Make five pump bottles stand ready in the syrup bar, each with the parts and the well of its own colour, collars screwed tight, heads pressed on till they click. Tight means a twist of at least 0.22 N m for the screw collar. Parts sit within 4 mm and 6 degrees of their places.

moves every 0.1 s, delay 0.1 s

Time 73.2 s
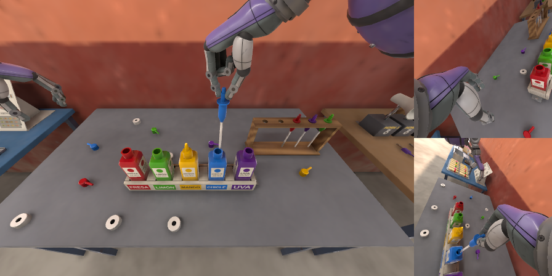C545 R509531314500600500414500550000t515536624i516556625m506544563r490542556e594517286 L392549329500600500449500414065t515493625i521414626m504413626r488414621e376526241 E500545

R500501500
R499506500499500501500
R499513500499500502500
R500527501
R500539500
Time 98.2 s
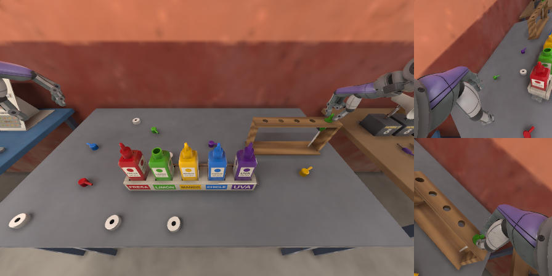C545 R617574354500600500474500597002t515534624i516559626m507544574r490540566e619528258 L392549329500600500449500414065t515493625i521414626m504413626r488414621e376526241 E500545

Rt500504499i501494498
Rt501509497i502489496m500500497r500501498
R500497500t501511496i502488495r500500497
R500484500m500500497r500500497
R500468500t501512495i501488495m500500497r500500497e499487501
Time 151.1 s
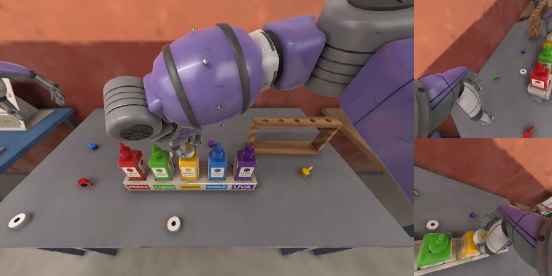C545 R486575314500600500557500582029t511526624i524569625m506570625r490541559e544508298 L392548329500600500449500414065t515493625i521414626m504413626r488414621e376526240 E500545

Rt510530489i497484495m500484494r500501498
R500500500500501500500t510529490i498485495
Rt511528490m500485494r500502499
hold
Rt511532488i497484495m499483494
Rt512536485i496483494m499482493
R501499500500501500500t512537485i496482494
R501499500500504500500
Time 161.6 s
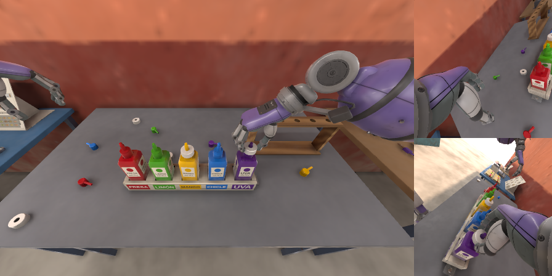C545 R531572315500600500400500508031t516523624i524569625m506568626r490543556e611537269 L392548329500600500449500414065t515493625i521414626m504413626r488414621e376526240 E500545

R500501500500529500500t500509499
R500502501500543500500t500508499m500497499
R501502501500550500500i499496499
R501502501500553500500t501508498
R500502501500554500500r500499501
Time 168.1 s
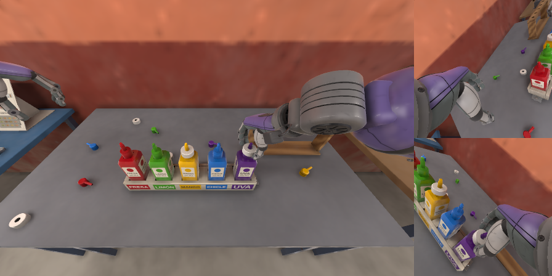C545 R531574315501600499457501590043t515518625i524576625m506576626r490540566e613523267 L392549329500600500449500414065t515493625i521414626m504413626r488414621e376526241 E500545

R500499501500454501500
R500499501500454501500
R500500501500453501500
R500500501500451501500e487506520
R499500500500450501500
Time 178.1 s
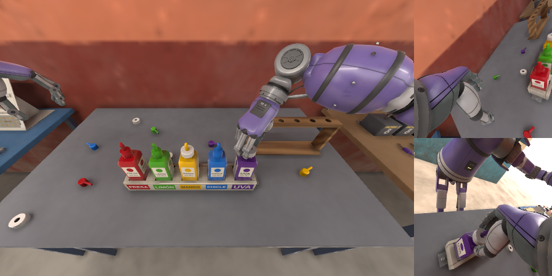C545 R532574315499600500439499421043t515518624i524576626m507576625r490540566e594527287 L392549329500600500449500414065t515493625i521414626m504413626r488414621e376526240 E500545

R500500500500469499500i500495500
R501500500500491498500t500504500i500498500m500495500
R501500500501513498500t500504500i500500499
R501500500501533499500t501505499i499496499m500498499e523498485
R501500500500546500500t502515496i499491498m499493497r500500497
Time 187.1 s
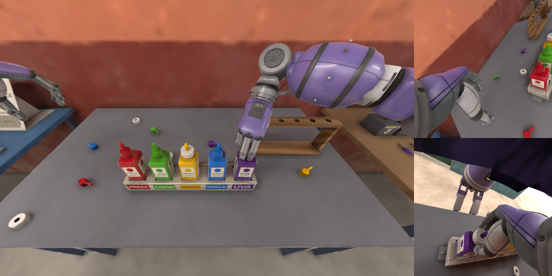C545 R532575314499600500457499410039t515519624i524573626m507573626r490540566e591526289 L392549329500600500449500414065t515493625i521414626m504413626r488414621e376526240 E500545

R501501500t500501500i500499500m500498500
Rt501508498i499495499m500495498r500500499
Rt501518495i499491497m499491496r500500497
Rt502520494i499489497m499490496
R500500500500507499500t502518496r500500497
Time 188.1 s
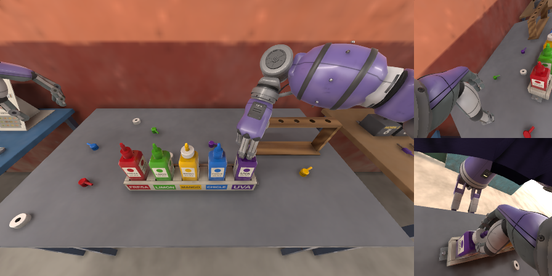C545 R532575315501600500438501421029t514525624i524570625m506568625r490540560e595526286 L392549329500600500449500414065t515493625i521414626m504413626r488414621e376526240 E500545

R501500500500553501500
R501500500500552501500r500501498
R500500500501553501500e526492467
R500500500501551501500 Le501501501
R500500500500548501500r500501499
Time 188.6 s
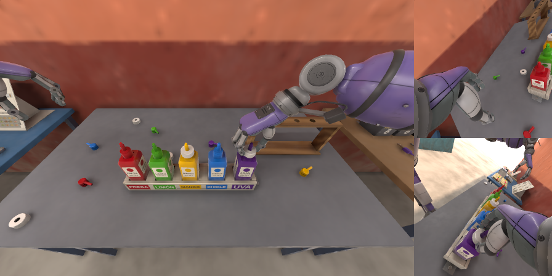C545 R532575315501600500401501513029t514525624i524570625m506568625r490542556e613523267 L392549329500600500449500414065t515493625i521414626m504413626r488414621e376526241 E500545

R500500500500546501500
R500500500500545500500
R499500500500544500500
R500500501501545500500
R500500501501549500500t509528491m499485494
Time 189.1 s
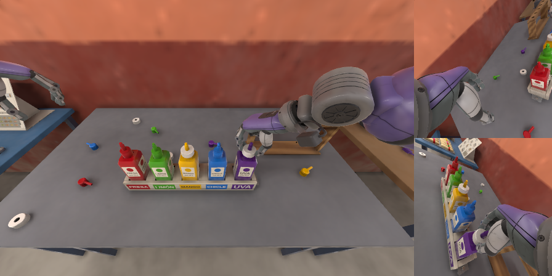C545 R532575314501600499434501575029t511525624i525568625m507569625r490543556e615521264 L392548329500600500449500414065t515493625i521414626m504413626r488414621e376526241 E500545

R500500501501551501500t513528491m499484494
R500499502501541500500t517527491i496487496
R500500500500488500500t521527491
hold
Rt520529490m499487495
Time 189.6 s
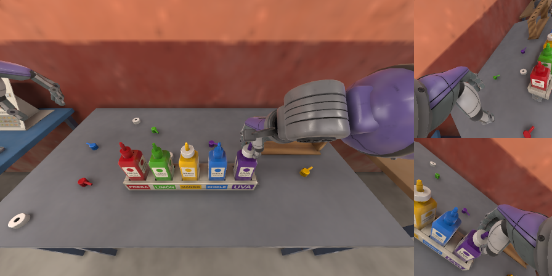C545 R532575314500600500473500596028t510524624i525568625m506567625r490543556e612521268 L392548329500600500449500414065t515493625i521414626m504413626r488414621e376526240 E500545

hold
Rt513529490i496484495
hold
R500501500
Rt514529490 Lt500501500i500498500
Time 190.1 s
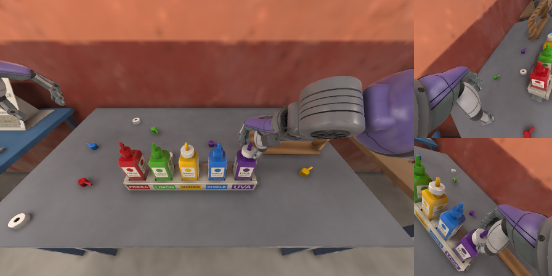C545 R532575314500600500469500595029t512524624i523569625m506567625r490543556e612521268 L392548329500600500449500414065t515493625i521414626m504413626r488414621e376526240 E500545

Lt500506500i501492500m501495500r500512498
Lt500513500i501487500m501488500r501535484
Lt500516499i502487500m502484500r502544459
Rt515529489 Lt500513498i502489498m502486499r502530452
Lr502511467
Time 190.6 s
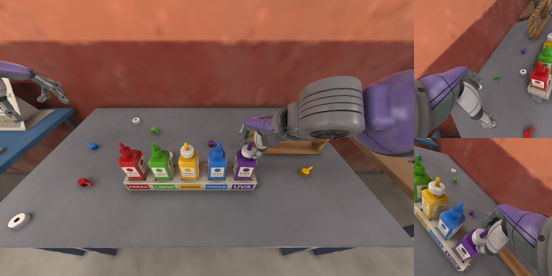C545 R532575314500600500469500595029t512524624i523569625m506567625r490543556e612521268 L392548329500600500449500414094t515508624i523399626m505399626r489456592e376526241 E500545

hold
Lr500500494
hold
hold
Rt515530489
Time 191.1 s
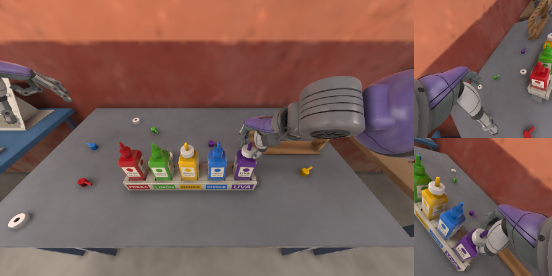C545 R532575314500600500469500595029t513524624i523569625m506567625r490543556e612521268 L392548329500600500449500414096t515512623i524395624m506394625r490460567e376526240 E500545

Rt513526492i498486496m499489496
Rt506511498i499494499m500495499
Rt500499500i500501500m500501500
Rt500499500
Rt501499500i500502500m500502500
Rt501499500i500502500m500502500
R500500500t501497500i500504500m500504500
Ri500502500
R500499500 Lt500494501i500504501m500503500
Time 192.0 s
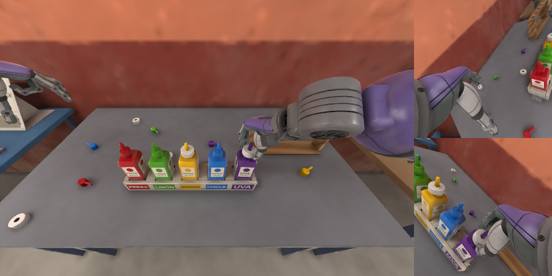C545 R532575314500600500470500595036t512521624i523573625m506571625r490543556e612521269 L392548329500600500449500414096t515512623i524395624m506394625r490460566e376526240 E500545

R500487500t501496500i500503500m500505500r500498505e500490500 L495505493t500488501i500512501m500508500
R500472500t502497500r500499505e499482497 L489511485t500484501i500516501m500513500
R500456500500499499500r500500506 L482522475t500487500i500514500m500513500
R501448499500497499500r500499506 L478533469t500487500i500513500m500513500
R510446502500496500500 L476537466t500487500i500512500m500512500
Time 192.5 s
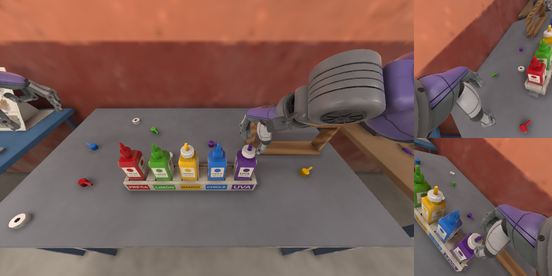C545 R532562314501600500469500595046t514516624i524577625m506577625r490542562e612513267 L386555321500600500449500414069t515495624i524412625m506409625r490460566e374526229 E500545

R523452504500496500500r500499503 L476539466t500493500i500506500m500512500
R539467507499496500500 L476540466t500496500i500504500m500505500
R551485508499496500500 L476540466t500498500m500504500e503499468
R557497510500497500500e521516463 L475539466t500495500i499504500r500500499e504501473
R558500510500497500500e517515465 L475538466t499500500i500501500m500501500r501500500e504501476
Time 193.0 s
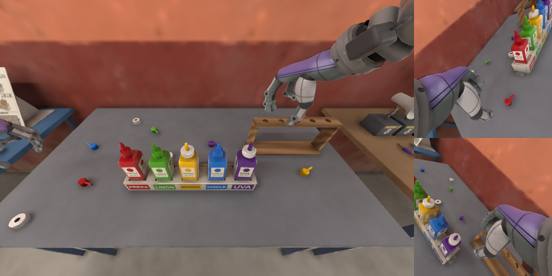C545 R550544317500600499462501593046t515516624i524577625m506577625r490540566e620515252 L374576303500600500449500414048t515485624i524422625m506421625r490460566e375525211 E500545

R557499510500497500500e512513470 L476538466t500497500i500502500m500502500r500500499e503500481
R558501510500497499500 L476540466t500501500i500499500m500501500r500500501e503502485
R558501510500497499500 L476538468
R558501509500497499500 L478534470
R558500510500497499500 L483527476
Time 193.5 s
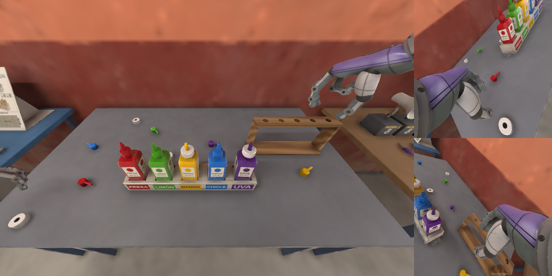C545 R577544322500600499458501591046t515516624i524577625m506577625r490540566e624521241 L362594288500600500449500414045t515483624i524423625m506423625r490460566e376526204 E500545

R557500510500497500500 L489519484r500500499
R556500510500497500500 L494511491
R552502508500497499500
R537506506501497499500
R519512504
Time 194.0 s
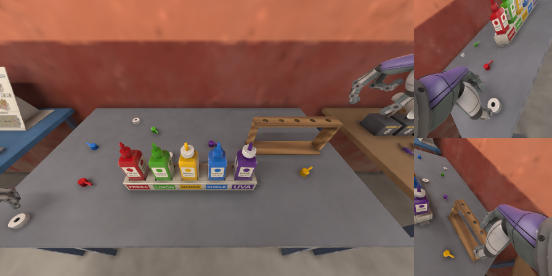C545 R606545326500600499453500588046t515516624i524577625m506577625r490540566e625523238 L357603280500600500449500414046t515484624i523423625m506423625r490460566e377528203 E500545

R508511502
hold
hold
hold
L501512500
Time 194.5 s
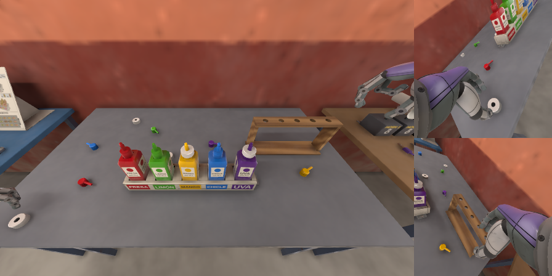C545 R611548327500600500451500587046t515516624i524577625m506577625r490540566e625523238 L357602280500600500449500414046t515484624i523423625m506423625r490460566e377528203 E500545

L501524500
L501528500500499500500
L500526500t500497500i500502500m500502500
L500519500t500495500i500505500m500504500
L500512500m500504500
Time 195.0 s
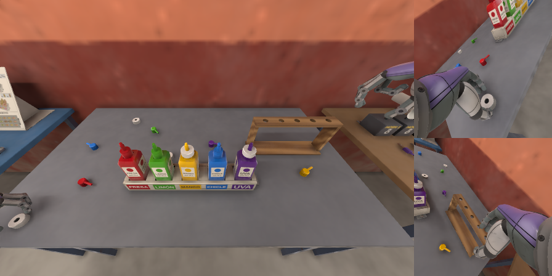C545 R611548327500600500451500587046t515516624i524577625m506577625r490540566e625523238 L357613280500600500450500413045t515483624i523423625m506423625r490460566e376530206 E500545

L500506500t500496500i500504500m500504500
Lt500496500i500504500m500504500
Lt500496500i500504500m500504500
Lt500499500i500501500m500501500
L500498500t500492498i500502499m500503499r500500499
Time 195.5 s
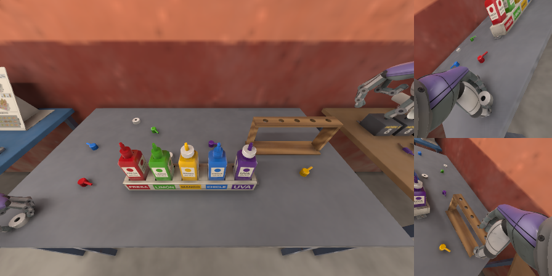C545 R611548327500600500451500587046t515516624i524577625m506577625r490540566e625523238 L357616280500600500450500413033t515478625i524430625m506429625r490460566e375530208 E500545

L500486500500497500500t501485497i499505499m500505498r500500497
L502473501500492500500t501484496i499507499m500507498
L511467507500487500500t501484496i499509498m500509497r500500497
L521469515500485500500r500500497
L530472524500483500500i499509498
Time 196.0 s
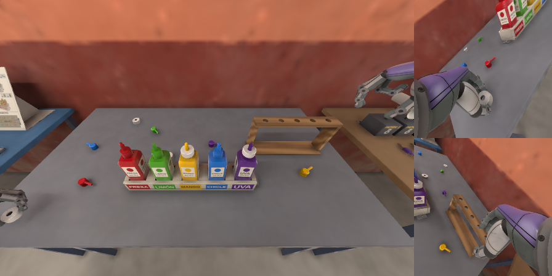C545 R611548327500600500451500587046t515516624i524577625m506577625r490540566e625523238 L361604283500600500465500406030t515476624i524430625m507430625r490460562e377525201 E500545

L536474529500482500500t501484496r500500497e501480503
L539476530500481499500
L538477529501482499500r500499497
L538478527500483499500
L538479525500483499500
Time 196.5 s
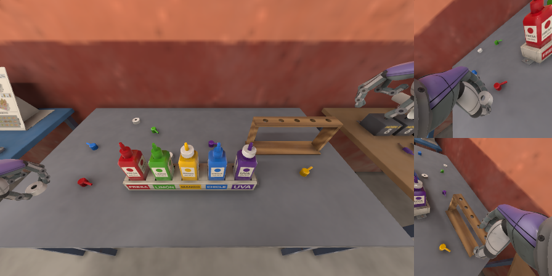C545 R611548327500600500451500587046t515516624i524577625m506577625r490540566e625523238 L380592298500600499495499400030t515476624i524431625m507430625r490459557e377514205 E500545

L539478523500481500500r500499499
L538478520501481500500
L541476518501480500500
L545475516501480500500r500499499
L547475512500481500500
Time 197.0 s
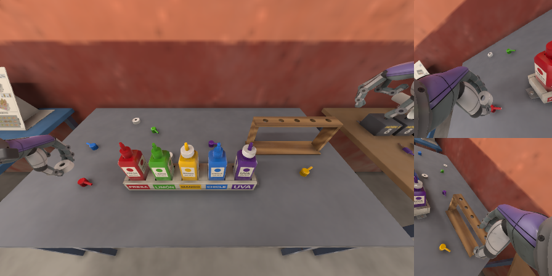C545 R611548327500600500451500587046t515516624i524577625m506577625r490540566e625523238 L402579308500600500529500404030t515476624i524431625m507430625r490458556e375520217 E500545

L548476508500481499500
L549476504500481499500
L550476501499481500500
L543480499499484500500e519525569
L534484498499488500500e521510556
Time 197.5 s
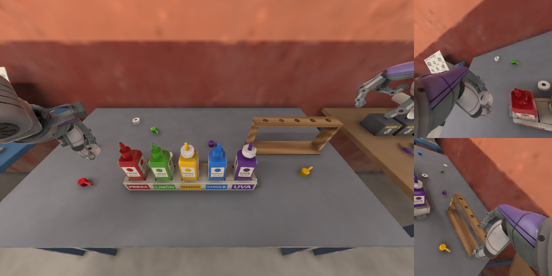C545 R611548327500600500451500587046t515516624i524577625m506577625r490540566e625523238 L425568310501600501556501417030t515476624i524431625m507430625r490457556e376533242 E500545

L528488497499491500500e518491542
L524490498498492500500e515473533
L521491498499492500500e512465525
L517492499499493500500e513467520
L509495499e508482510
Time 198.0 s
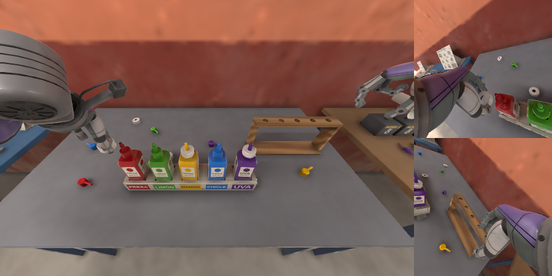C545 R611548327500600500451500587046t515516624i524577625m506577625r490540566e625523238 L439561308500600501570501428030t515476624i524431625m507430625r490457556e386524265 E500545

hold
hold
hold
L504504512e505494506
L507507521e510489512
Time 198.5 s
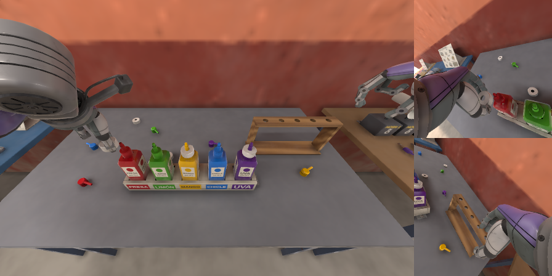C545 R611548327500600500451500587046t515516624i524577625m506577625r490540566e625523238 L439561309500600500570500429030t515476624i524431625m507430625r490457556e387522266 E500545

L506510517e507491509
L502513506500500500500e503498503
L500515501
L500515499
L500513500
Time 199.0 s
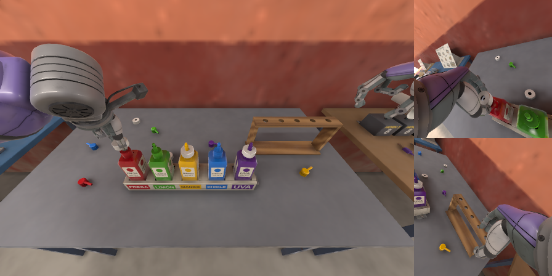C545 R611548327500600500451500587046t515516624i524577625m506577625r490540566e625523238 L441568315500600500570500429030t515476624i524431625m507430625r490457556e389520269 E500545

L500511500
hold
L500502499t502484496
hold
hold
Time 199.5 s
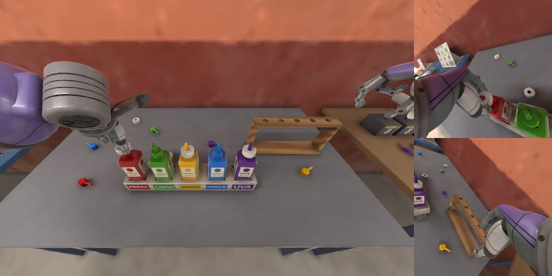C545 R611548327500600500451500587046t515516624i524577625m506577625r490540566e625523238 L441571314500600500570500429030t515476624i524431625m507430625r490457556e389522269 E500545

L500503500500506500500
L500505500500511500500t502482496i499509498m499509498
L499504500500513500500
L499501500500515500500
L499500500500528500500t501483496
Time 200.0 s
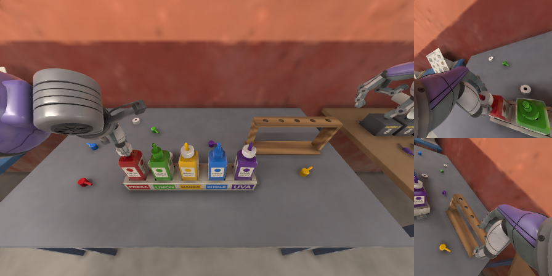C545 R611548327500600500451500587046t515516624i524577625m506577625r490540566e625523238 L441573314500600500556500417030t517476624i524431625m506431625r490457556e385524264 E500545

L499501500500543500500t500485496i499508498m500507497
L499501499500551500500t499487497i499507499m500506498
L499500499500552499500t499488497i499506499m500505498
L499500500500551499500t498488497
L498501501501550499500
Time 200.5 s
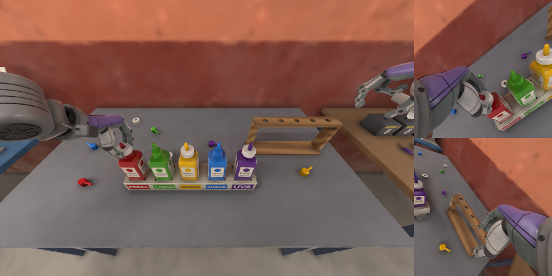C545 R611548327500600500451500587046t515516624i524577625m506577625r490540566e625523238 L441573314499600499483499401031t517476624i523430625m506430625r490457556e377527246 E500545

L498501501501548499500
L498500501500547499500
L498501501500549500500t498486497i500508498m500507498e503497515
L499501502500552500500
L499501502499552500500
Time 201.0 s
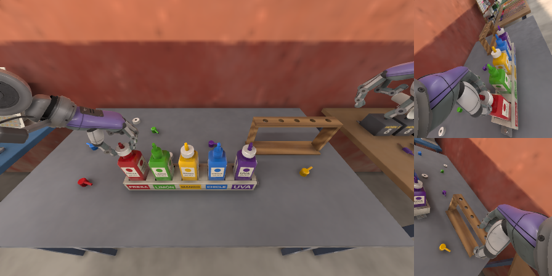C545 R611548327500600500451500587046t515516624i524577625m506577625r490540566e625523238 L440573315499600501410500457031t516476624i524431625m506430625r490457556e377527245 E500545

L500501501499554499500t498485496
L501501501499554500500e519498544
L501500501499554500500
L501500501499553501500
L501500501499553501500e527498540
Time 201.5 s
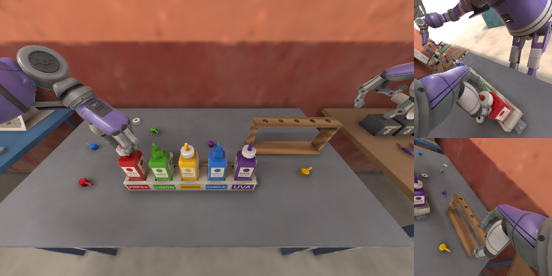C545 R611549327500600500451500587046t515516624i524577625m506577625r490540566e625524238 L440573315501600501409500541030t515476624i524431625m506430625r490457556e384527262 E500545

L501500501500553501500t500486497
L500500501500553501500t500487497i499506499m500507498e529496534
L501500501499546501500t500494499i499503499m500503499e525493526
L501500501499537501500t499500500i501500500m500500501
L500500500500516501500t500501500i500499500m500499500
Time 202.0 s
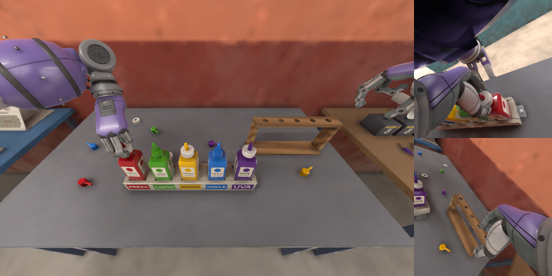C545 R611548327500600500451500587046t515516624i524577625m506577625r490540566e625523238 L441573315501600500479500598032t515477624i524430625m506429625r490457556e399525281 E500545

L500500499500492501500t500502500i500499500m500499500
L499500499500469501500t500502500i500498500m500498500e485499485
L500500500500453500500t500503500i500497500m500497500
L500499500500444500500t500503500i500497500m500496500
L500499499500443500500t500503500i500497500e470501461
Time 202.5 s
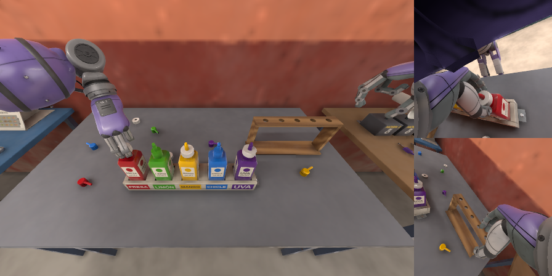C545 R611548327500600500451500587046t515516624i524577625m506577625r490540566e625523238 L441573315499600500431499572039t515480624i524426625m506425625r490457556e391525273 E500545

L500500499500443499500i500499500m500500499
L500500499500443499500r500500501
L500500500500442499500m500501500r500502505
L500499500501442499500r500501505
L500499500501445499500r500501505
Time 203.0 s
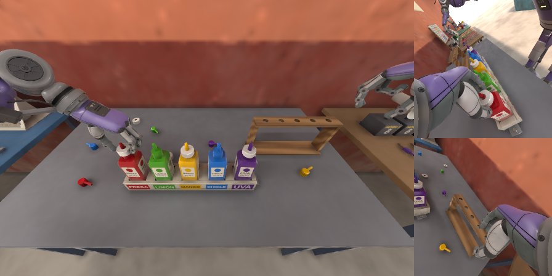C545 R611548327500600500451500587046t515516624i524577625m506577625r490540566e625523238 L441573315499600500402499479042t515482624i524425625m506425625r490459560e379526251 E500545

L500499499501448499500m500499500r500501505
L501499499501451499500r500501505
L501499500501452499500i499499500
L501500500501452499500e499496499
L501500500500450500500
